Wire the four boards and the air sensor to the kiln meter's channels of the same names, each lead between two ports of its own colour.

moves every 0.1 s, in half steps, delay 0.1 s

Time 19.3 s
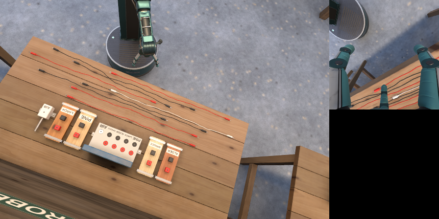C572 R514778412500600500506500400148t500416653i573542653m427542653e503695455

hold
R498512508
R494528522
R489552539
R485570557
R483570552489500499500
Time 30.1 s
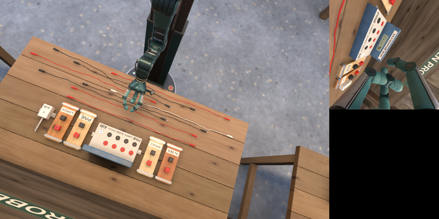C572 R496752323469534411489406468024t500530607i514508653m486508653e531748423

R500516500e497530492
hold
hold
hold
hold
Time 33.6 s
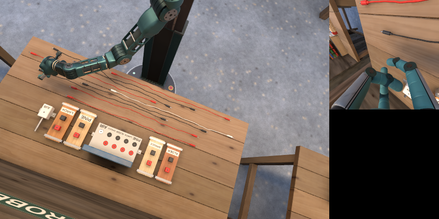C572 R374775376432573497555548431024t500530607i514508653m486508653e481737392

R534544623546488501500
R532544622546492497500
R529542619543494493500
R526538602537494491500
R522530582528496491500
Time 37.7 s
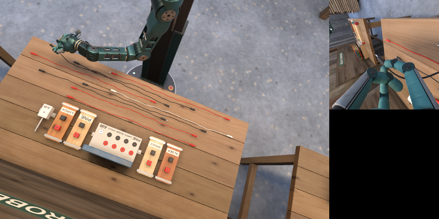C572 R394758402415553500534554423016t500529607i508505650m492505650e511752408

R573482393451484491500
R573484393452480485500
R573484393452480480500
R574482391455478477500
R572484390459476475500
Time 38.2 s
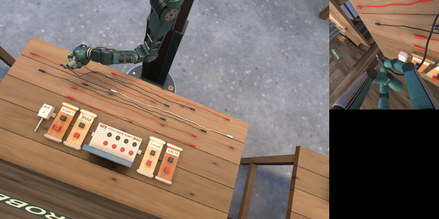C572 R414753372424554464550513414016t500530607i508505650m492505650e518753408

R572484392462472472500
R572484392466470469500
R572482392471470467500
R571482389474468466500
R569482388479464464500
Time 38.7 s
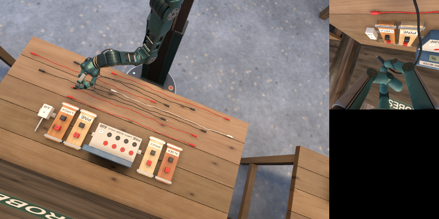C572 R434749343452554431567472431016t500529607i508505650m492505650e514752402

R569484388485464465500
R569486388491462463500
R569486388496460461500
R569490388504460458500
R565500391512462455500
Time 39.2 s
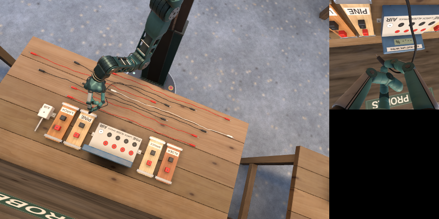C572 R455745313497556417571442459016t500530607i508505650m492505650e502745387

R554518406520466452500
R540536426528472449500
R520560456534482450500
R504580482536492455500
R499588497525498470500
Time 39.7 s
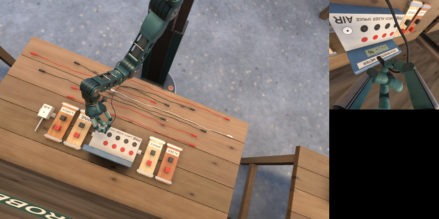C572 R467755294543563435549424458016t500529607i508505650m492505650e489730369

R499584502513500486500
R499568502506500496500
R500546500
R500522500
R500508500
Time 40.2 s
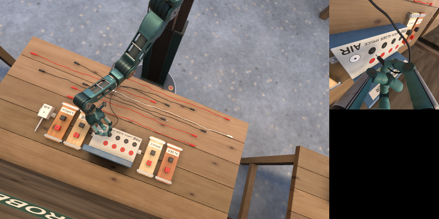C572 R467772294550564442541423452016t500530607i508505650m492505650e488730369

hold
hold
hold
hold
hold
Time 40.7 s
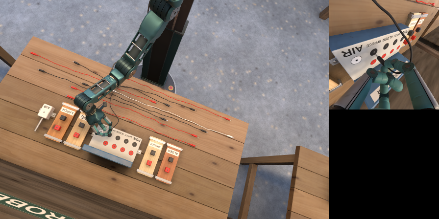C572 R467773294550564442542423452016t500529607i508505650m492505650e489730369

R501502503502500501500
R502504505505500504500
R503506503
R502506501
R500508500
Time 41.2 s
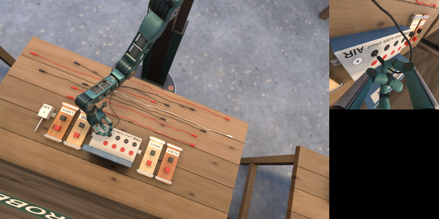C572 R467774295549566443543425450016t500530607i508505650m492505650e489730369

R499508502
R499510502
R500512500
hold
hold
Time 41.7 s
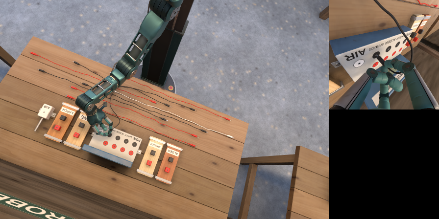C572 R467775295549566443543425450016t500529607i508505650m492505650e489730369

hold
hold
hold
R502512501
R502516501
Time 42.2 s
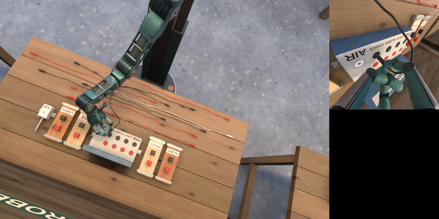C572 R467775295549566443543425450016t500530607i509505650m492505650e489730369

R502520501
R500518500
R500522500
R503526499
R503528499
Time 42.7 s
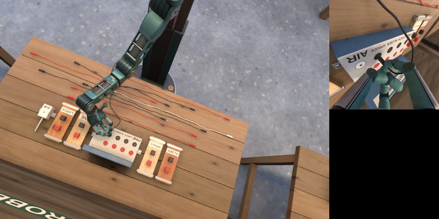C572 R467777295549565442543424451016t500529607i509505650m492505650e489730369

R504532500
R504536500t500500498
R503534499t500500499
R497504497500500500500
Rt500500501
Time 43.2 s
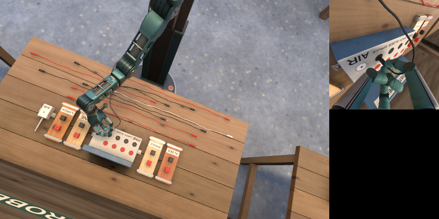C572 R467778295549565441543424452017t500530605i510505649m492505650e489730369

hold
R499506497
hold
hold
Rt500500498i502501499m497502499
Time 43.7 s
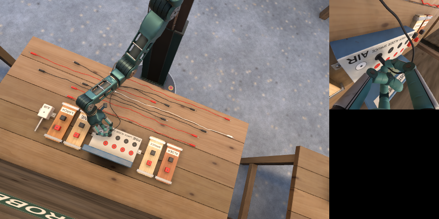C572 R467778294549565441543424452016t500530606i509505650m492504650e489731369

Ri509505499m491505499
Rt500500499
Rt500500501i509505499m490506500
Ri502501501m498501501
Rt500500502i498499503m501499503
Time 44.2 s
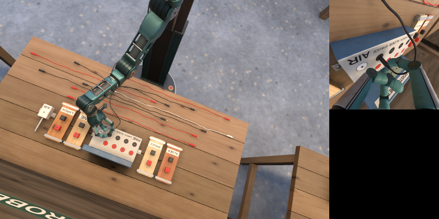C572 R467779294549565442543424452031t500530605i518511648m483510649e489731369

Ri494497502m504498502
Ri496498502m503498502
hold
Ri499499501
Ri498499502
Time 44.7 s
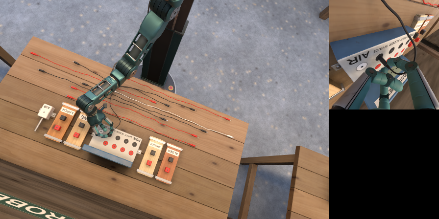C572 R467779294549565442543424452025t500530607i515508653m486508652e489731369

Ri497498502
R499498502
R491484509i496498499
R479464521i497498497
R468438536i499499496
R463422547498506499500i502501499
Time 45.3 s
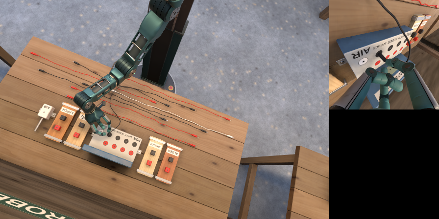C572 R463771298549565442543424452022t500530607i511506652m486508652e487731371

R468422551487524500500
R485436552473544501500m500500501
R522454557468552494500
R557468557467554485500t500500499i501501501
R581486553473552472500
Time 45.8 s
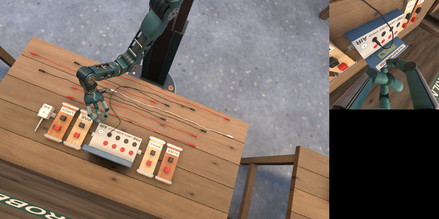C572 R463755312524549416523413456024t500530607i513508652m486508653e498745389

R591500546480548458500
R592508540488544448500
R587510536495540445500t500500501
R585510535499536445500
R583508534503534442500
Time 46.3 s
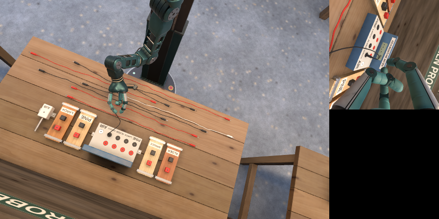C572 R484756322505535406473410465025t500530606i514508653m486508653e517753405

R582508533508532440500
R581508535512528440500
R581508535516526441500
R580508532519524440500
R580508532523520440500
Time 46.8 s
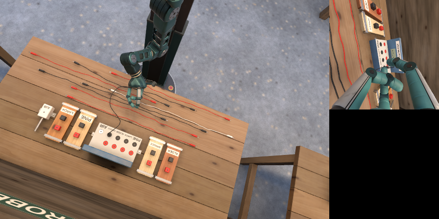C572 R508758332500545411419447473025t500530607i514508653m486508653e534754421

R579510534529516441500
R577514533533512443500
R574520532537510444500
R565528530542508447500
R556536528546506448500
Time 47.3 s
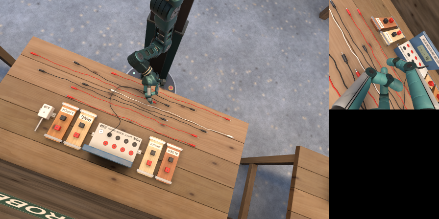C572 R527762340516564425403497476025t500530607i514508653m486508653e537753426

R542544524547506451500
R529550518548508454500
R520554514549508456500
R515554511550510457500
R513552510549516456500
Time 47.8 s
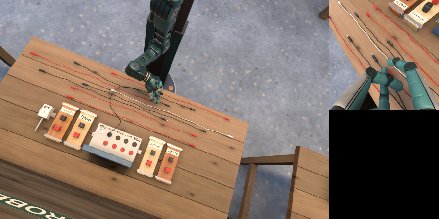C572 R537777346546578458413549496025t500530607i514508653m486508653e534754422

R512548508546522457500
R510540507538522465500
R510534507530518472500
R511532505516510483500
R511530505506504492500
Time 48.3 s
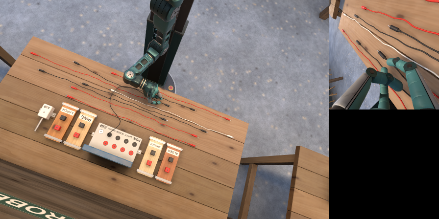C572 R541787349564572473433569528025t500530607i514508653m486508653e533754421

R507518503501502498500
hold
R500500500
hold
R503502499
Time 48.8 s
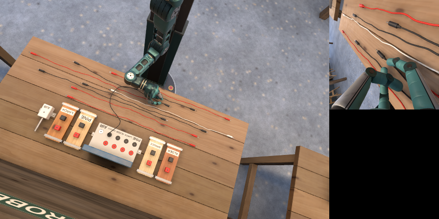C572 R542790349564572473434570528025t500530607i514508653m486508653e533754422

R515506491
R529510485501500503500
R531514486
R522518490
R511520494
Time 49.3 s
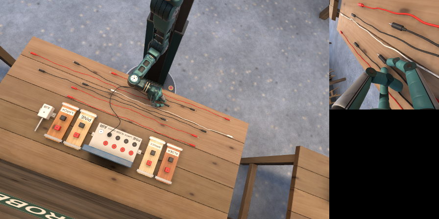C572 R548793346563573473433569529025t500530607i514508653m486508653e533754423

R505518498
hold
R502508501i502501501
Ri503502501m496502501
R500508500i505503502m495503502
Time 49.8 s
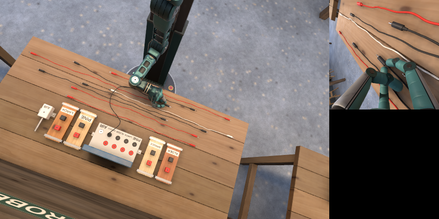C572 R548794346563572472434569528022t500530607i512507652m488507652e533754423

Ri492495498m507496498
Rt500500498i482490488m518490488
Rm516490489
Ri488494491m512494491
Ri489494493m511494493
